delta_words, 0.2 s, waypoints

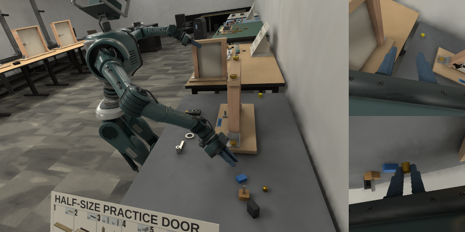R 158 599 652, 60 67 -43, 58 1 82, 15. L 129 278 1450, 82 57 -4, -4 -1 -100, 39. Base. Camera 1378, -7 48 88, 99 14 0

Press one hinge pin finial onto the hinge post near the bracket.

R right 1 up 28 close 15 L right 0 B500500500
